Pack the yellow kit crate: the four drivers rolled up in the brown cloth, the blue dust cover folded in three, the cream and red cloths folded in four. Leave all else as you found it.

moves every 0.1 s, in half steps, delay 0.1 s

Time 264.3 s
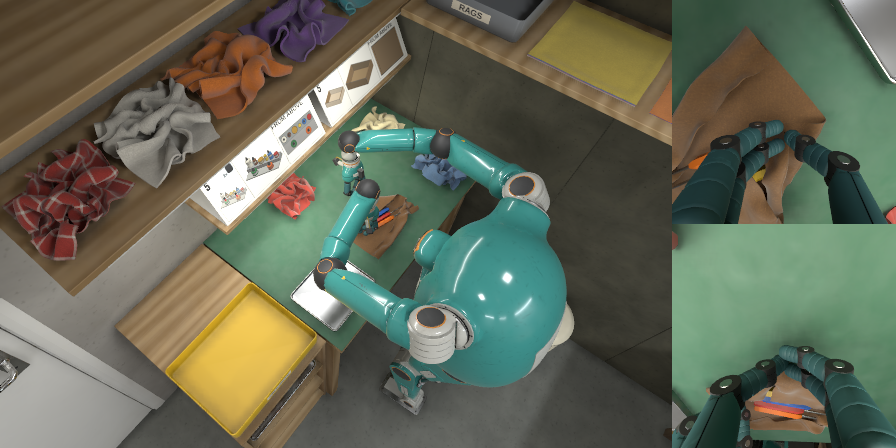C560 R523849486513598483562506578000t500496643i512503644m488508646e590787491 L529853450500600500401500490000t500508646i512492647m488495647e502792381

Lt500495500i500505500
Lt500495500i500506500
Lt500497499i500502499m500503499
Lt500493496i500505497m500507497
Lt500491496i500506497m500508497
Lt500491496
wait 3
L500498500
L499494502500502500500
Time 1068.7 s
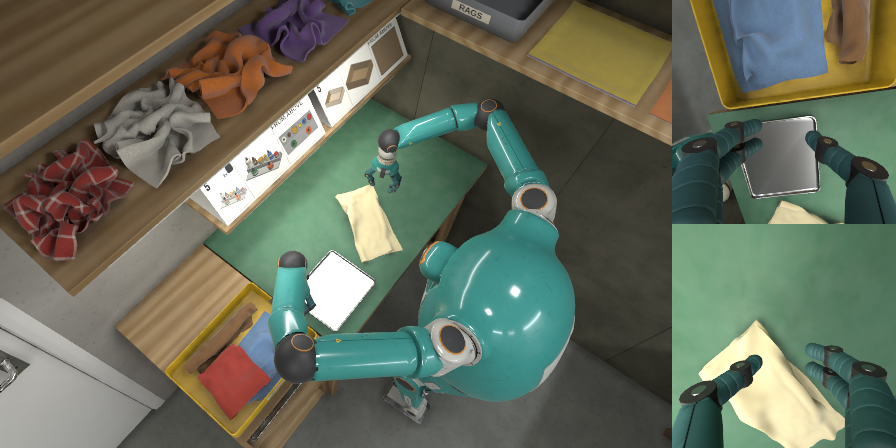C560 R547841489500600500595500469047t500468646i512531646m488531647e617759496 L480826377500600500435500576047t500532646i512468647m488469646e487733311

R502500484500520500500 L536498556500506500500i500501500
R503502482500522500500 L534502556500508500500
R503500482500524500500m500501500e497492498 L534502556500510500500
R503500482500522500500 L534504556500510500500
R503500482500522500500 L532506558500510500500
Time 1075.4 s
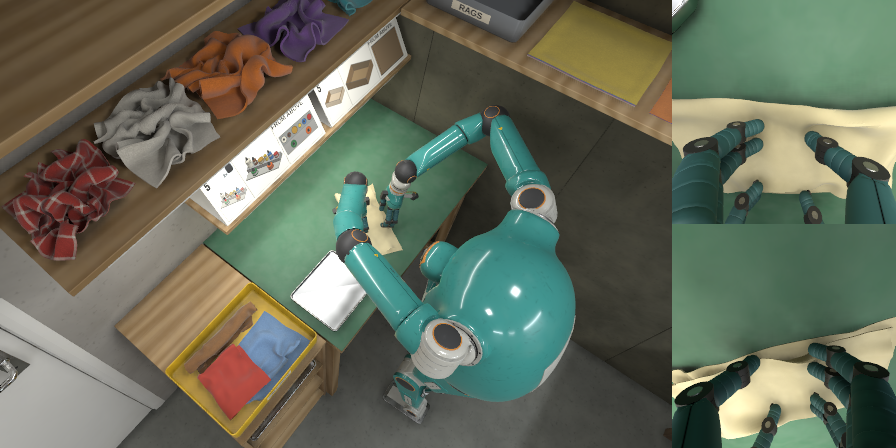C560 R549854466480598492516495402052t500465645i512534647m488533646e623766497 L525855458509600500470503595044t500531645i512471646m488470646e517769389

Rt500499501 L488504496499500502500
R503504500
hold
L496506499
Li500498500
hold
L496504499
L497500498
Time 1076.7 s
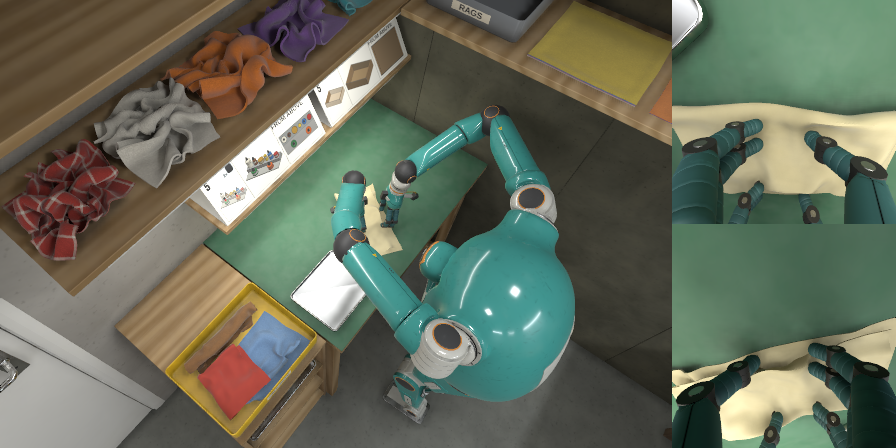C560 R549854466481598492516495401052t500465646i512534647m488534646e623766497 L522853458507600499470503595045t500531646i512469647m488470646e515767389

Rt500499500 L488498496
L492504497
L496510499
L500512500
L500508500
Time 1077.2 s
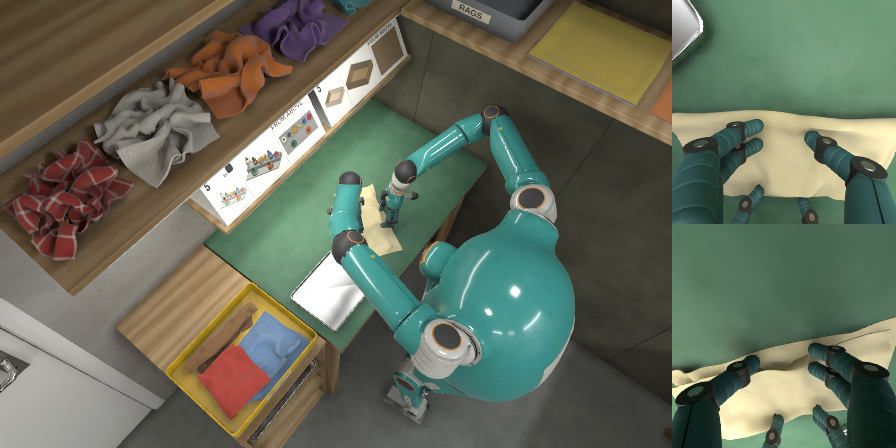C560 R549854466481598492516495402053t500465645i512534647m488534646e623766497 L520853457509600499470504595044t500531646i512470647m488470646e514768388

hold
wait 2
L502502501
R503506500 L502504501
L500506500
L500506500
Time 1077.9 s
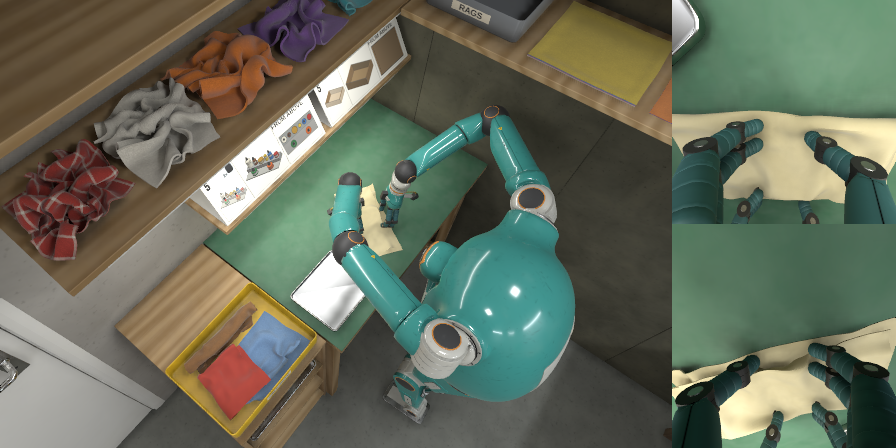C560 R549854466481598492516495402052t500465645i512534647m488534646e623766497 L521854457509600499470503595044t500531646i512470647m488470646e515769388

L500506500
L500508500
R503508500t500503500i500498500m500498500 Lt500497500i500502500m500502500
Rt500508499i500494499m500494499 L500506500t500492498i500506499m500506499
Rt500513497i500490498m500490498 Lt500487497i500510498m500509498
R501506498t500514497i500489498m500490498 Lt500486496i500512498m500510498
Rt500514497i500491498m500491499 Lt500489497i500512498m500508498
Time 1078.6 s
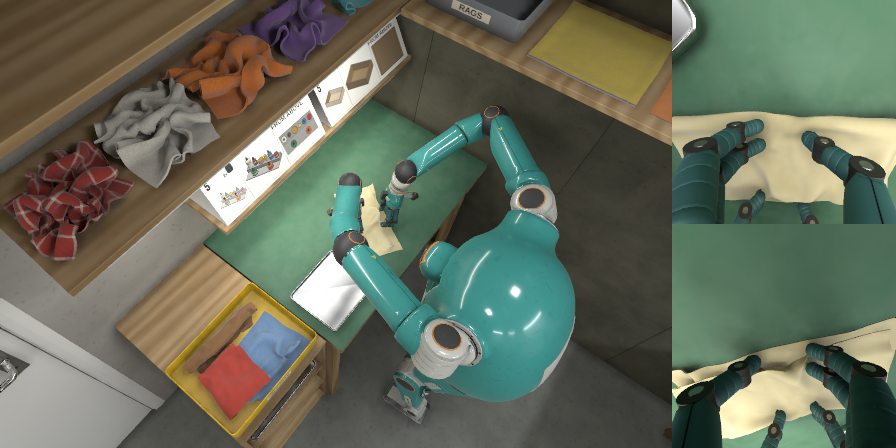C560 R549854466481598492516495401046t500467645i512530646m488530646e623766497 L520855457508600499470503595036t500526644i512471646m488474646e515769388

Rt500508499i500493499 Lt500495499m500505500
Rt500502501i500495500m500497501 L500502503t500500501i500507499m500502500
R500504503t500489503i500505502m500508502 Lt500502502i500503500m500500501
Ri500508502 L500504500t500503502i500501501m500499501
R500500500t500489502i500508502 L500500500
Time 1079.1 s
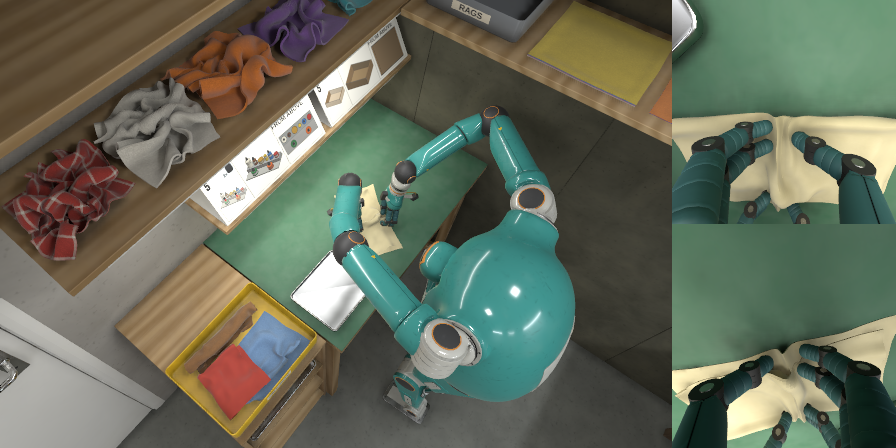C560 R549855466481598491516494402028t500479643i512524645m488523646e623767497 L521855457508600499470504595019t500517643i512480645m488481645e515770388

Rt500490502i500508501 Lt500501501i500501501
Rt500491502i500506501
Rt500492502 Lt500499500m500501500
Rt500492502 Li500502500
Rt500492501 Li500501500
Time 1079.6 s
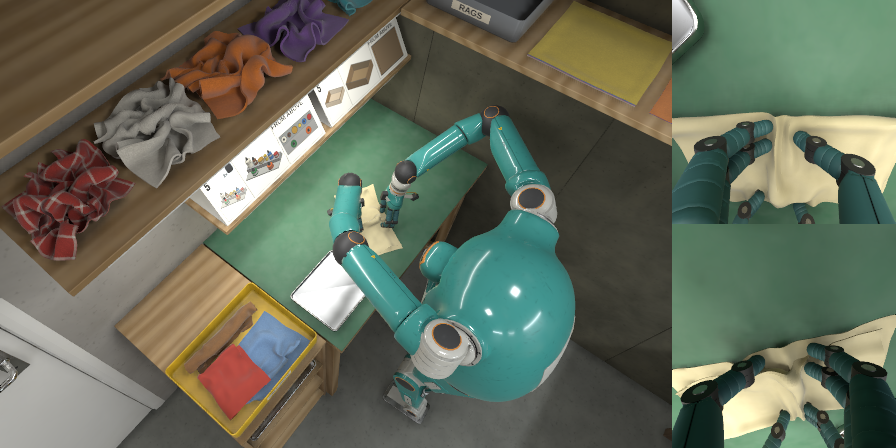C560 R549854465481598491516494401045t500470645i512533647m488530647e623766497 L521855457509600499470503595021t500518644i512480646m488480646e515769388

Ri500501500 Lt500501501
Ri500499500 Lm500499501
Rt500494501 Li500500501
Ri500498500
Ri500497499
Lm500501500
hold
R500506503t500496501 L499504502t500502500m500501500
L499506502t500503500i500499500m500499500
Rm500499500 Lt500502500m500499500
Rt500501500i500498500m500498500
Rt500507499i500494499m500494499 Lt500501501i500500501
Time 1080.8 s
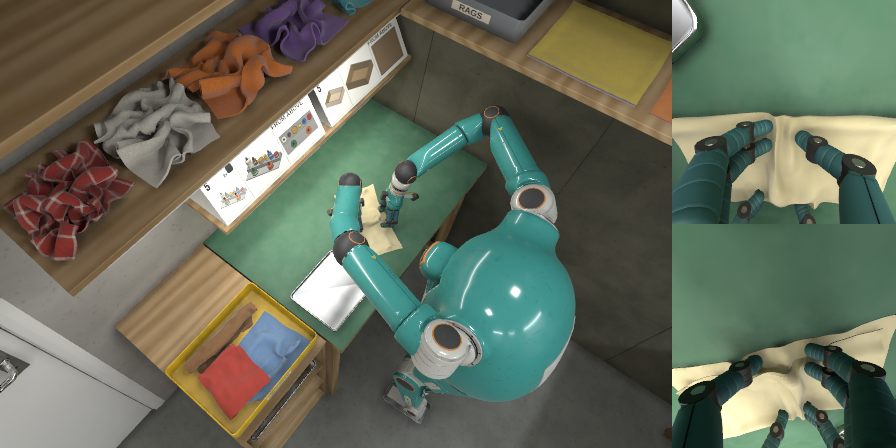C560 R549854465481598491516495401045t500468645i512530646m488530647e623766497 L521855457509600499470504595024t500521645i512480646m488480646e515769388

Rt500513497i500490498m500490498 Lt500500501m500501500
R500506500t500514497i500490498m500490498 Lt500496499i500503500m500504499
Rm500492498 Lt500492497i500506498m500507498
Rt500505500i500496500m500496500 Lt500493498i500506499
Rt500500501i500498501 L500504500t500497499i500504499m500503499
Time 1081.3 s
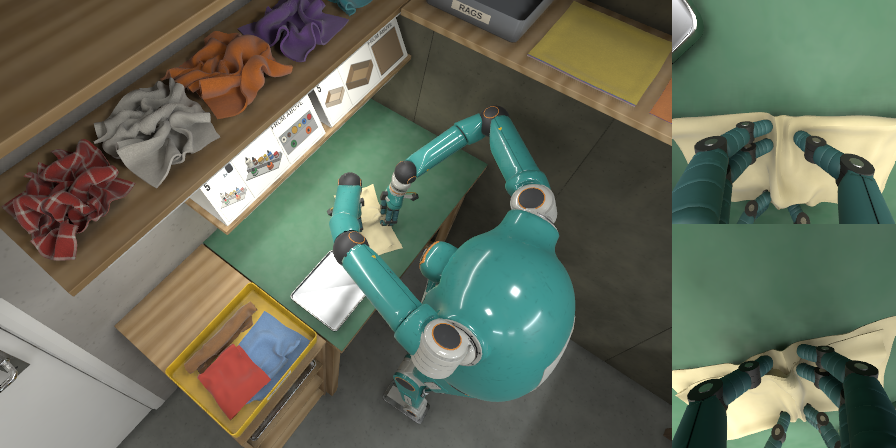C560 R549855466481598491516494401023t500481643i512521645m488520645e623767497 L520855457509600499470504595019t500518644i512480646m488482646e515769388

R499504502t500498502m500500501 Lt500501501i500503500m500500501
Lt500503501i500502500
Rt500497501i500500501 Li500501500m500499501
Rt500497501m500500501 L499506502t500502501
Lt500502501m500499500
Rm500501501 Li500501501
hold
Rt500496501i500501501m500501500 Lt500502501
Rt500494501i500503501m500504500 Lt500503501i500500501m500499501
Rt500492502i500505501m500506500 Lt500503501m500498501
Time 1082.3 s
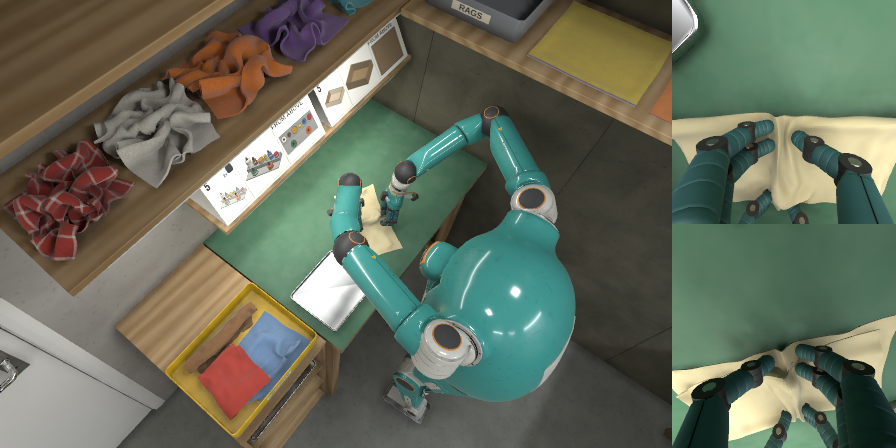C560 R549854465481598491516494402022t500481644i512520645m488520646e623767497 L521855457509600499470504595017t500517645i512481646m488483646e515770388

Rt500492502i500506501m500506500 L499504502t500504501
Rt500491502i500507501
R499504502t500490502i500508502 Lt500504501m500499500
Rt500489502i500508502 Lt500504501i500499501
Rt500492502i500505501m500499500 Lt500503501i500500501m500500499
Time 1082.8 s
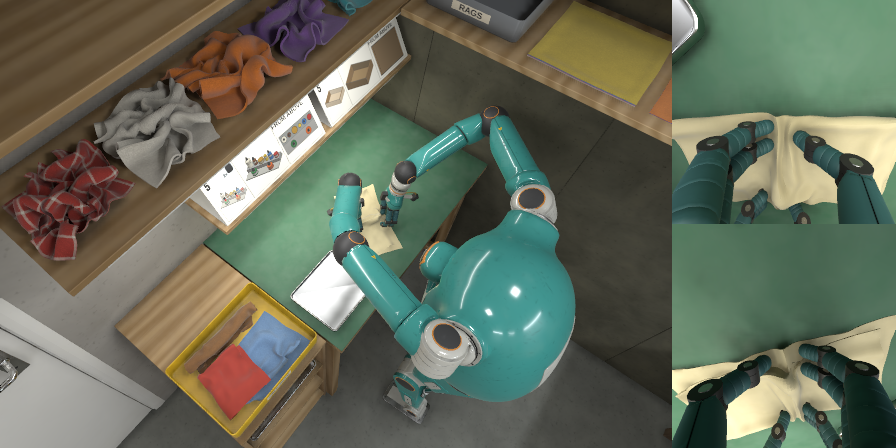C560 R549854465481598491516494402032t500477644i512524646m488526646e623767497 L521855457509600499470504595020t500519645i512481646m488481647e515769388

Rt500500501i500500501m500498500 Lm500501500
Rt500507499i500495499m500494499
Rt500512497i500490498m500491498
Rt500512497 Lt500502501i500501500m500501500
Rt500509497i500489498m500493498 Lt500498499i500503499m500503499
Rt500504500 L499504502t500493498i500506498m500506498
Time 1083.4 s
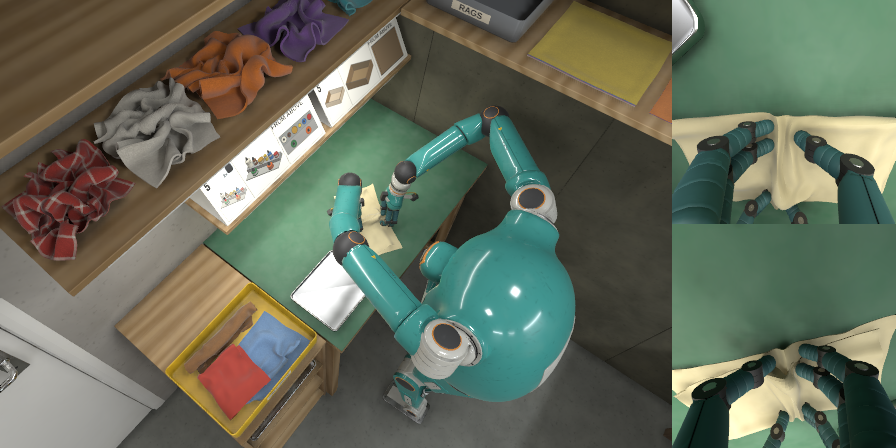C560 R549854465481598491516494402019t500484642i512522645m488519645e623767497 L521855457509600499470504595020t500519645i512481647m488482647e515769388

Rt500500501i500495500m500498500 Lt500488496i500509497m500509497
Rt500497502i500497500m500501501 Lt500490497
R500506503t500497502i500498501 L502504501t500494498i500506499
Rt500497502i500499501 Lt500499500i500502500m500501500
R500506503t500497501m500502501 L500504500t500502501i500500501m500500501
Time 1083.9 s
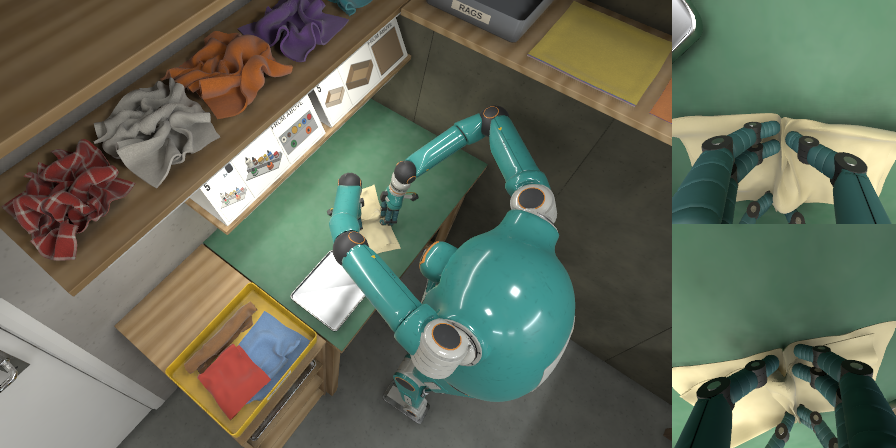C560 R549854465481598491516494402015t500486643i512519645m488516645e623767497 L521855457509600499470503595004t500510642i512488644m488490644e515770388

Rt500498501 L500506500i500499501m500499501
Lt500503501m500499501
Rt500498501 Lt500503502m500498501
R500506503i500500501 L500506500i500498502
Rt500497501 Lt500503502i500497502m500497501
Rt500496501m500501501 Lt500504502i500496502m500497501
Rt500498501i500501501 Li500497502
Rt500501500i500499500m500499500 L500504500i500496502
Rt500506498i500496499m500495498 Lt500505502
R500504503t500510496i500492498m500491497 Li500495503
Rt500511496i500491497m500491497 Lt500505502
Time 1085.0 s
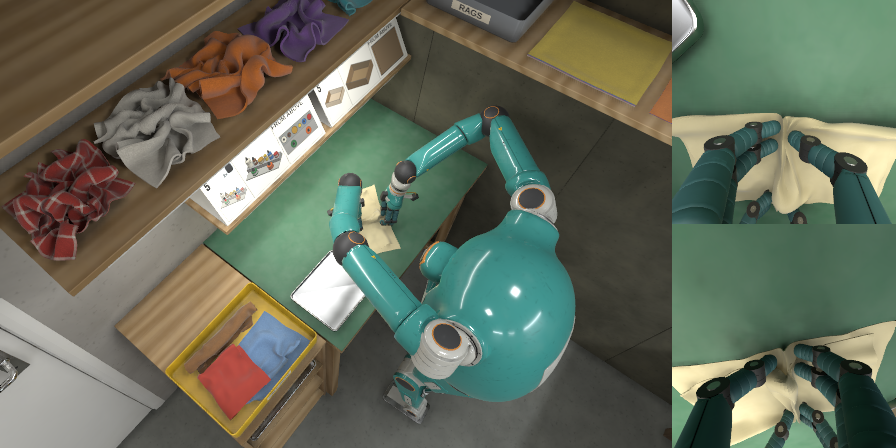C560 R549854465481598491516494402017t500484644i512519646m488518646e623767497 L521855457508600499470503595008t500513644i512488645m488486646e515769388

Rt500507498i500491498 Lt500506502i500494503
Rt500502500i500496499m500498500 Li500493503
R499502502t500497502i500500501m500501501 Lt500506502
Rt500495503i500502502 L500506500i500493503
Rm500502502 Li500492503
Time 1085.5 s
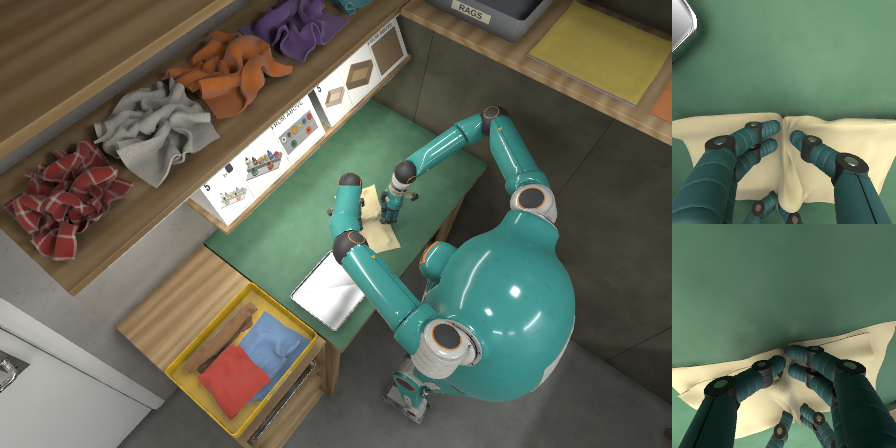C560 R549855466481598491516494401002t500493642i512512644m488512645e623767497 L521855457508600499470503595011t500515645i512488646m488486647e515769388

Rm500502501
Rm500501501 Li500492502
Li500491502
Rt500498501i500503501m500501500
R498500499t500496501
Rt500494501i500504501m500502500
R496498499i500504502 Li500493503
R493498500t500495501
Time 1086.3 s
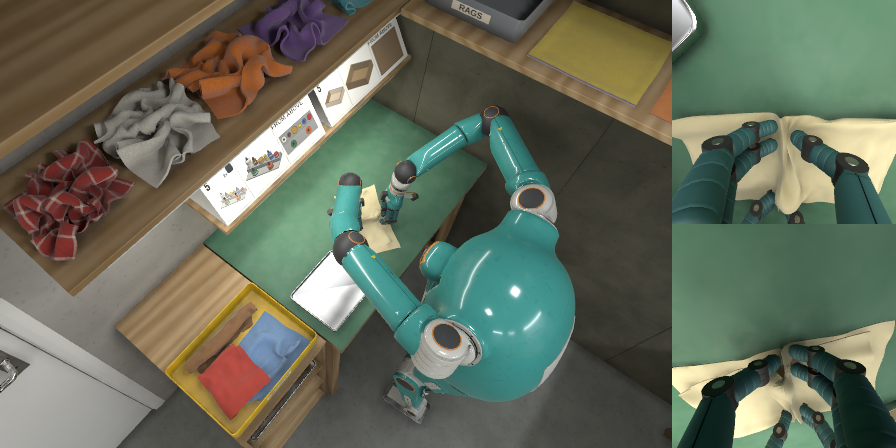C560 R549854466481598491516494401010t500487645i512513645m488514646e623767497 L521855457508600499470503595013t500516646i512485646m488486647e515769388

R491500499
R494500498t500499500
R496500499 Lt500503501
hold
Li500494502
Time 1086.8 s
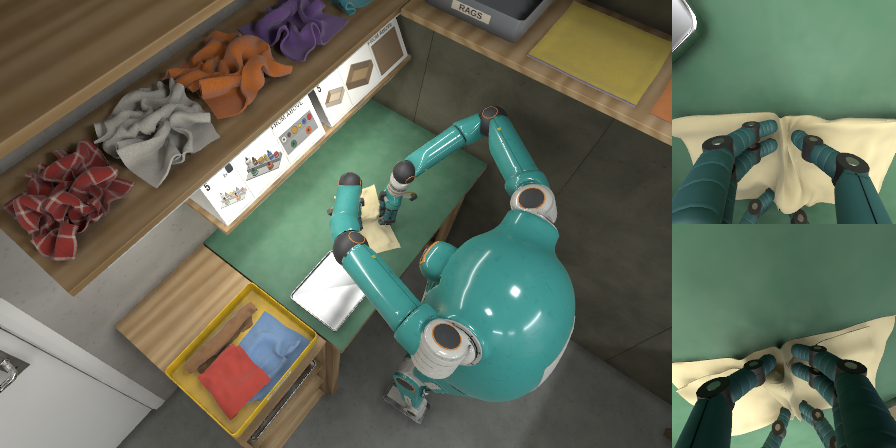C560 R548854465481598491516494402016t500483645i512516647m488516646e622767496 L520855457508600499470503595014t500516646i512485647m488486647e515769388

hold
R498502499 Lt500502501
Rt500502500i500497500m500498500 Lt500499500i500499501m500502500
Rm500499500 Lt500496499i500502500
Rt500505498i500495498m500496499 L501506498t500493497i500505498m500505498
Rt500508497i500493497m500494498 Lt500490496i500507497m500506497
Rm500494498 L500504500m500506498
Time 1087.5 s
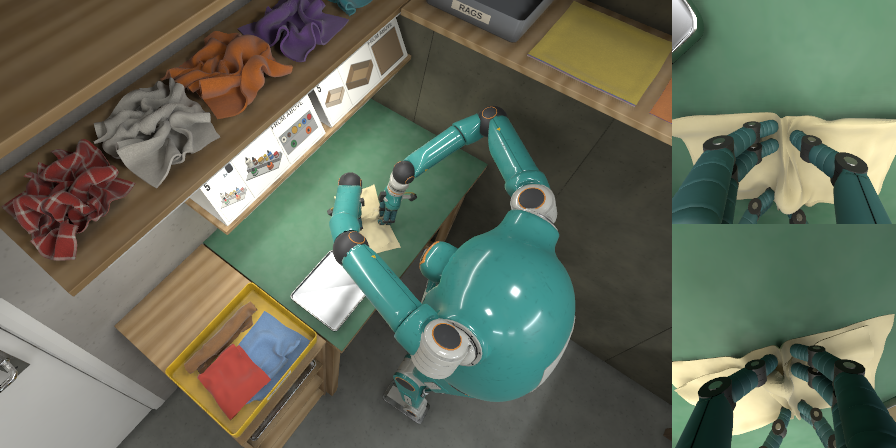C560 R548854465481598491516494402013t500485645i512514647m488514646e621767496 L521855457508600499470504595009t500514645i512486646m488488646e515769388

Li500505499
Ri500497500
Rt500502500m500498500
hold
Rt500502500i500498500m500497500 Li500505499
Rt500503499
Rt500505499i500496499m500495499 Lt500494498i500506498m500504498
Rt500511495i500492496m500491496 Lt500488495i500511496m500509496
Rt500513494i500489496m500488495 Lt500485493i500513495m500511495
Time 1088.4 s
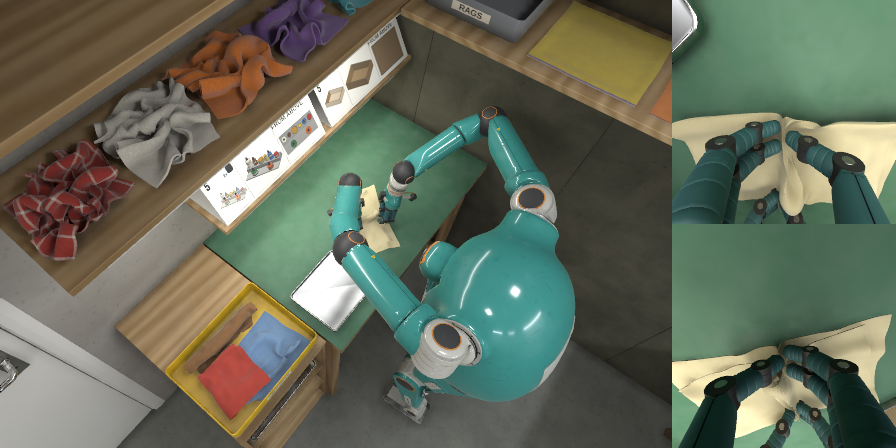C560 R548854465481598491516494401000t500492643i512507645m488509645e621767496 L521855457508600499470504595003t500510644i512489646m488491645e515769388

Rt500514493
Ri500490496m500488495
L499502502
Ri500490495m500487495 Li500513495
hold
hold
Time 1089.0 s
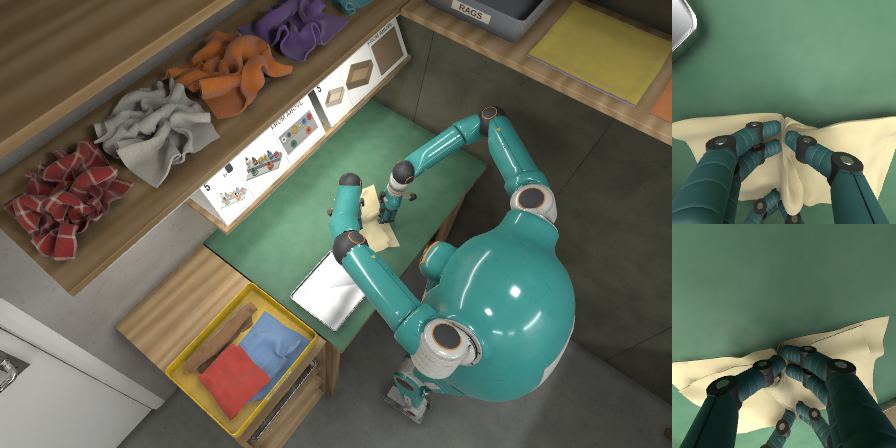C560 R548854465481598491516494402000t500493643i512505645m488508646e621767496 L521855457509600499470504595001t500509644i512489645m488491645e515769388

hold
R502496501 L500498500
R502492501 L500494500
R500488500 L500488500
R500486500 L500486500
R502486501 L500484500
R503486500 L498484499
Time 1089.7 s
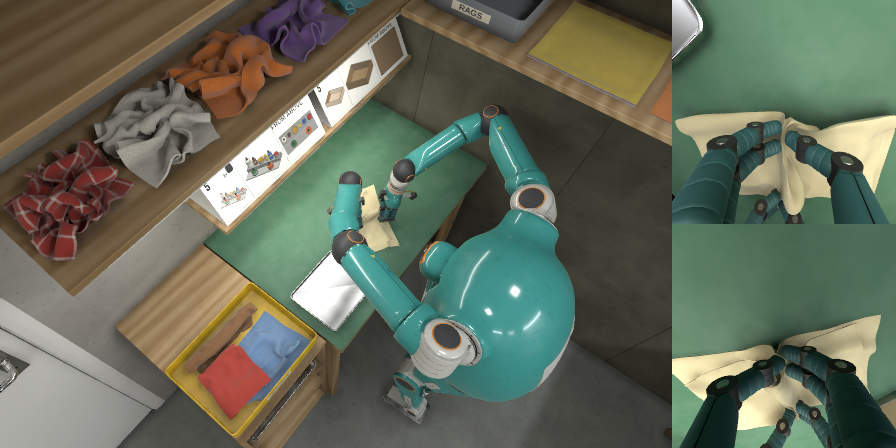C560 R548852465481598491516494401000t500493643i512505644m488508646e622766497 L521853457508600499470503595001t500509644i512490645m488491645e514768388

R502484501 L498484499
R502484501 L500484500
R502486501 L500482500
R503484500 L500482500
R503484500 L498484499
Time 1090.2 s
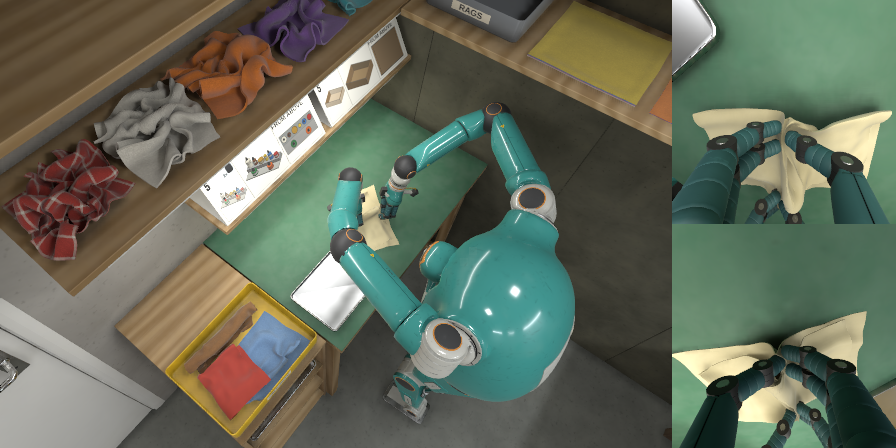C560 R548847465481598491516494401000t500493643i512505644m488508646e623763497 L521848457509600499470503595001t500509644i512490646m488491645e513765387

R502484501 L498484499
R502484501 L498484499
R502486501 L500484500
R502490501 L500486500
R502492501 L498490499
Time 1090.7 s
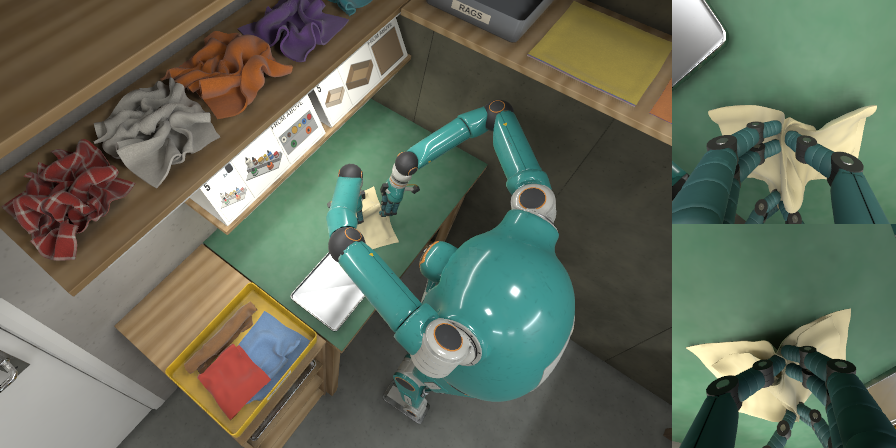C560 R548843465481598491516494402000t500493643i512505644m488508646e624761497 L521843457509600499470503595001t500509644i512490645m488491645e512762387

L498496499
hold
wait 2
R502494501 L498494499
R502486501 L498488499
R500480500 L497480500
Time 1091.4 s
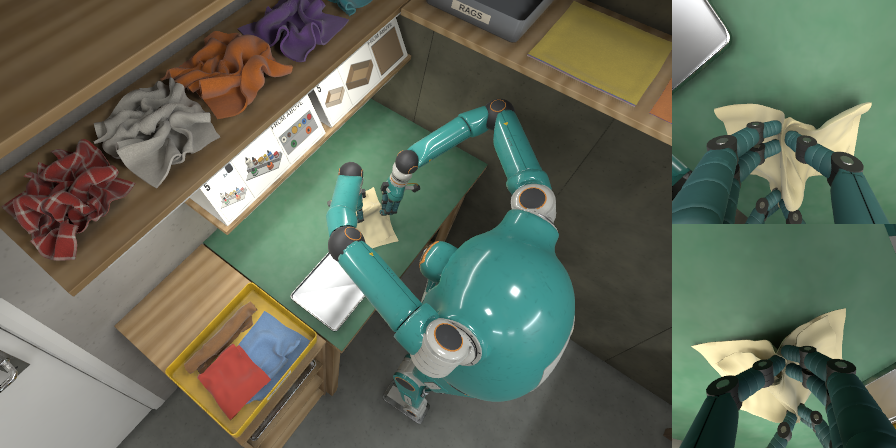C560 R548841466481598491516494402000t500493643i512505644m488508646e625760497 L521842457509600499470504595001t500509644i512490645m488491645e512760387

R501476498 L497476500
R501472498 L500472500
R500472500 L500472500
R499472502 L498472499
R500472500 L498470499
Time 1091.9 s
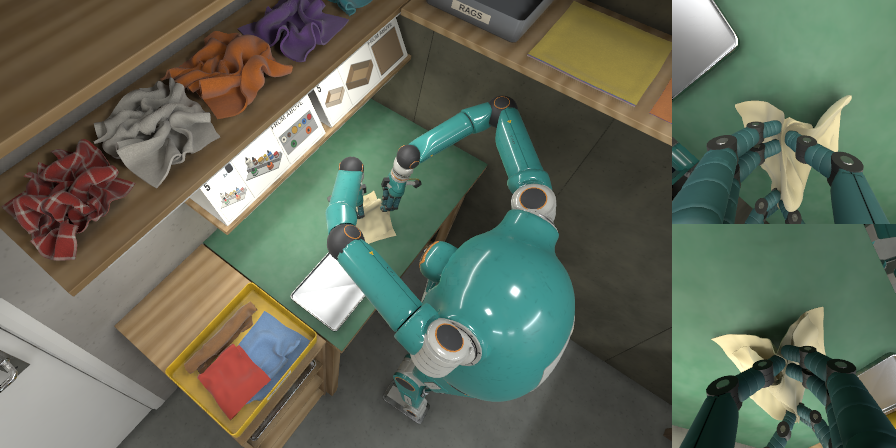C560 R548835465481598491516494401000t500493643i512505644m488508646e626757497 L521835457509600499470503595001t500509644i512490646m488491645e511756386

R498472499e501480498 L498470499
R498472499 L498472499
R498472499 L498472499
R498472499 L498474499
R497472498 L497472498
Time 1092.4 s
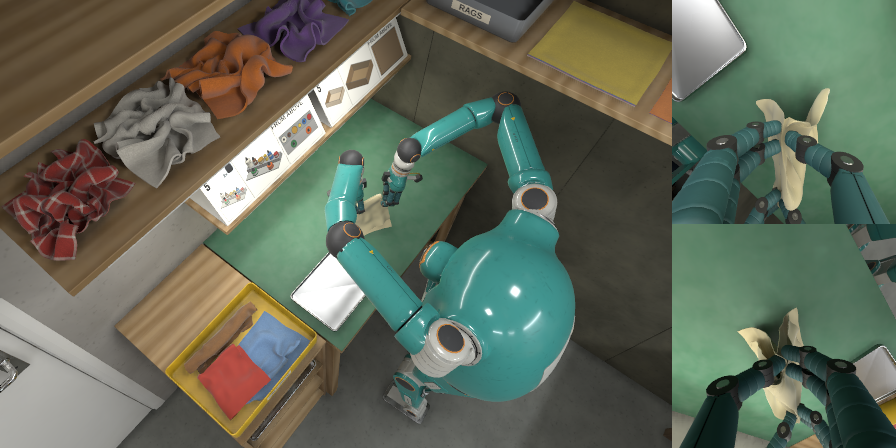C560 R548827465481598491516494401000t500493643i512505644m488508646e626753497 L520827457509600499470503595001t500509644i512490646m488491645e511752385

R498472496 L495472496
R496472495 L495472496
R495472496 L495472496
R495472496 L496472495
R497474498 L496474495
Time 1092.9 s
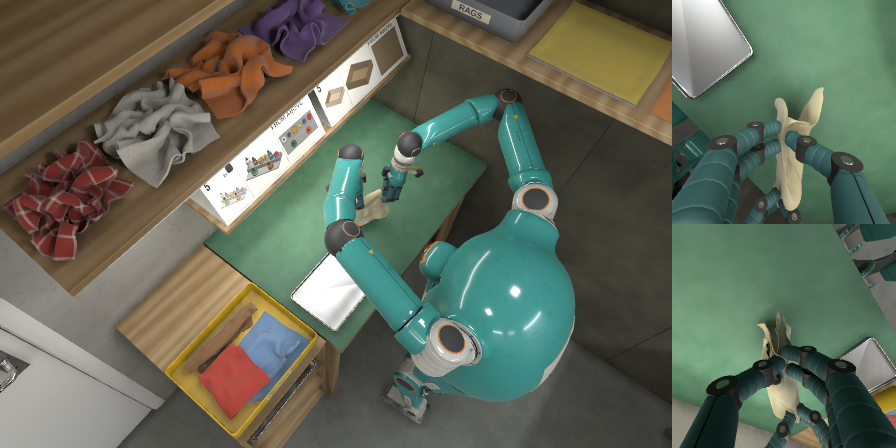C560 R547819464481598491516494401000t500493643i512505644m488508646e626749496 L519819456509600499470503595001t500509644i512490646m488491645e510747383

R498478499 L497478498
R498484499 L498484499
R498492499 L498492499
hold
hold
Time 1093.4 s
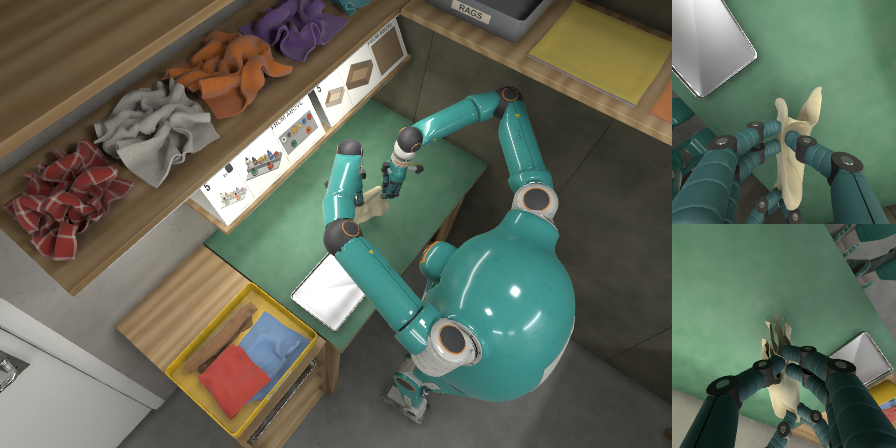C560 R546814464481598491516494401000t500493643i512505644m488508646e626747496 L519814455509600499470503595001t500509644i512490646m488491645e509744382

hold
hold
hold
hold
hold
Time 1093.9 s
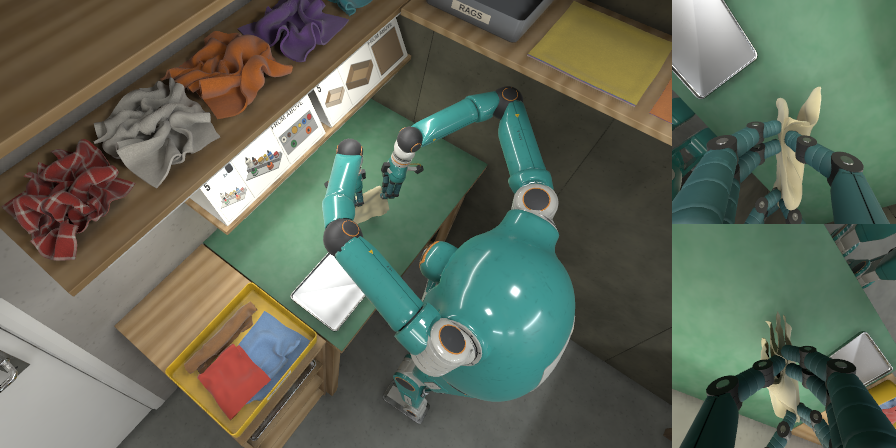C560 R546814464481598491516494401000t500493643i512505644m488508646e626747496 L519814455509600499470503595001t500509644i512490646m488491645e509745382

hold
hold
hold
hold
hold
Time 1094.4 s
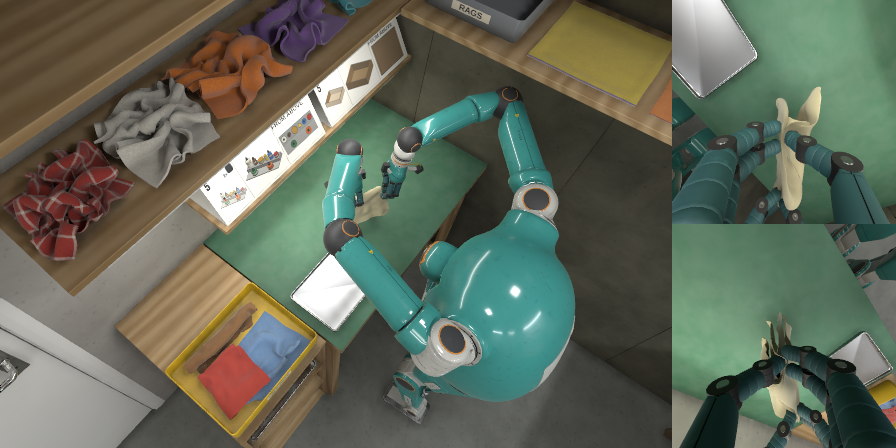C560 R546814464481598491516494401000t500493643i512505644m488508646e626747496 L519814455509600499470504595001t500509644i512490646m488491645e509745382

hold
hold
hold
hold
hold
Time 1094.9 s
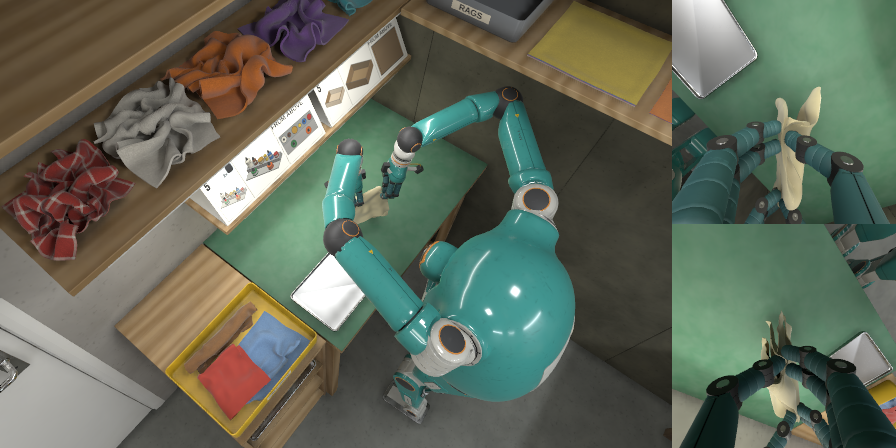C560 R546814464481598491516494401000t500493643i512505644m488508646e626747496 L519814455509600499470504595001t500509644i512490646m488491645e509745382

R501496496500496500500 L501496491499496502500
R501492488500494500500 L503492482499494502500
R502490480500490500500 L504488471500490500500
R503488475500488500500 L505488462500488500500
R504486474500486500500 L508486459500486500500
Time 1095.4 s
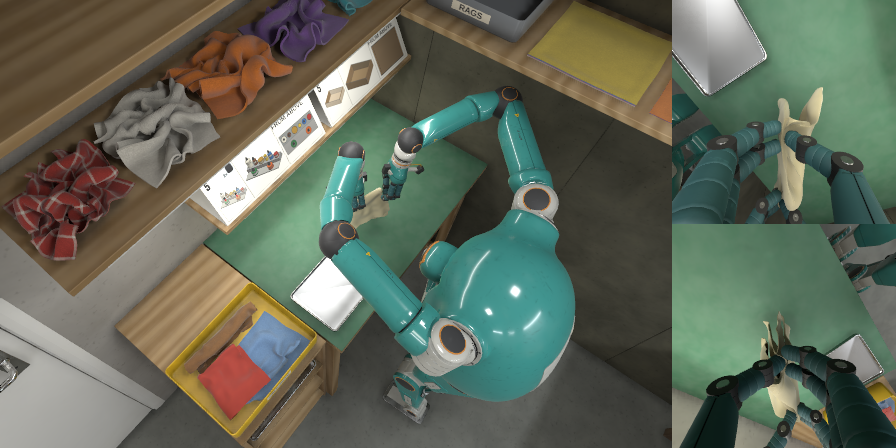C560 R546813461482598490522494403000t500493643i512505644m488508646e625747496 L520813451508600499465504594001t500509644i512490646m488491645e507742379

R504486474500486500500 L509486460500486500500
R505488472498486499500 L509488460498486499500
R505490472498486499500 L510490458498486499500
R505490472500486500500 L510490458500486500500
R504490471500486500500 L509490460500486500500
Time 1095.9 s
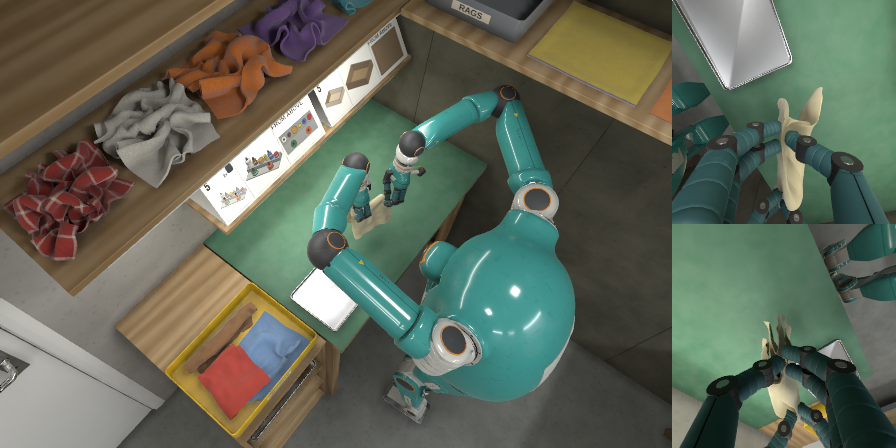C560 R548809453483598487535494406000t500493643i512505644m488508646e623746495 L522809440508600500453504588001t500509644i512490646m488491645e501735370

R505492469500488500500t500514493e488488496 L510492458498486499500
R507494470500488500500 L510492458498488499500e489476467
R507494470500486497500 L510492458498488499500
R507494470500486497500 L512494459498488499500
R505496469498486496500 L513498458497488498500
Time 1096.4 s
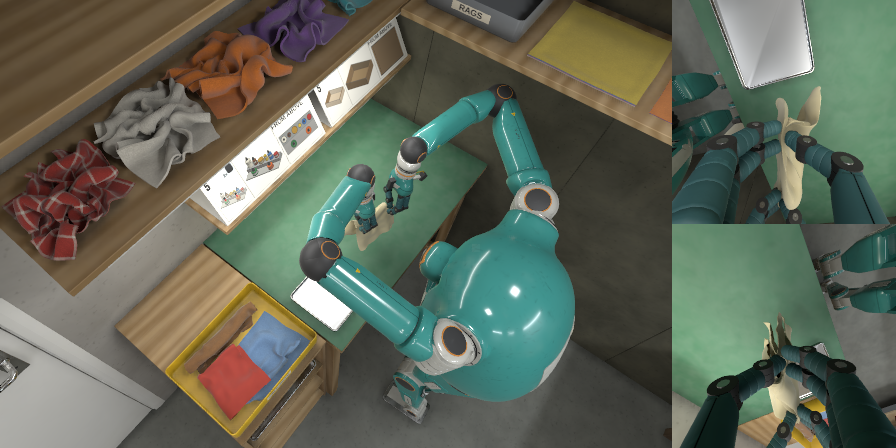C560 R549807445486598485546493412000t500493643i512505644m488508646e619744494 L526807428509600501442504582001t500509644i512490645m488491645e497729361

R505496469498486496500 L510496458496488495500
R507496470497486493500 L512496459496488495500
R507496470497486493500i500490496 L512496459495488496500
R508498469497488493500 L513498458495490496500
R508498469499488494500 L513498458495490496500
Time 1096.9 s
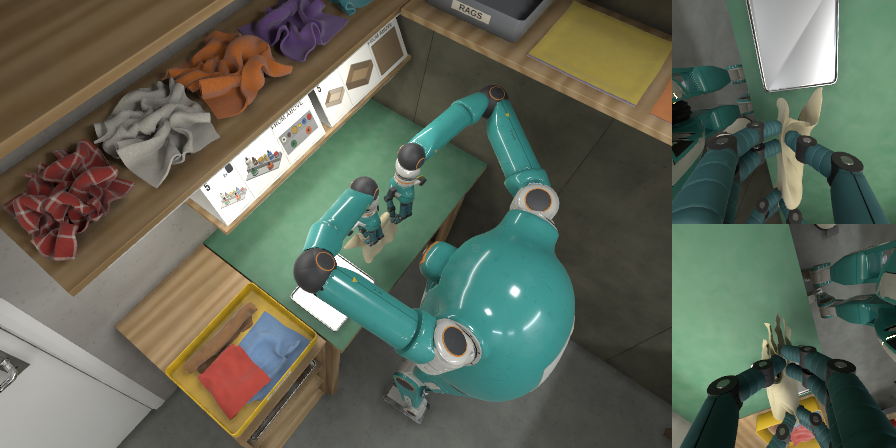C560 R551806436493598482557489419000t500493643i512505645m488508646e614744493 L529806417512599499434508574001t500509644i512490645m488491645e495726353

R508498469498486496500i500490495 L513498458496490495500
R508498469496486495500m500487494 L515496459496490495500
R509498467497488493500 L515498459495490496500
R509498467499488494500 L514498461495490496500
R507500466499486494500 L515498459495490496500
